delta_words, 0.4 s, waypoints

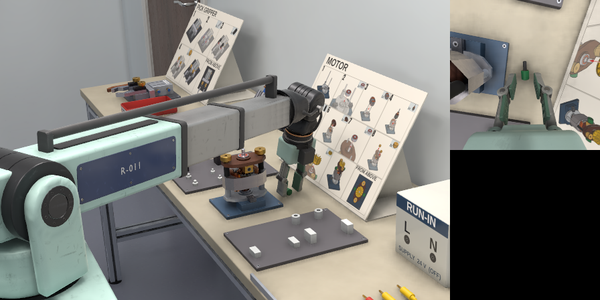R 110 713 1608, -14 97 20, 82 0 57, 34. Base. Camera 729, -2 36 93, 100 6 0

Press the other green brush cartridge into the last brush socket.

R down 5 tipaway 0 B500500500
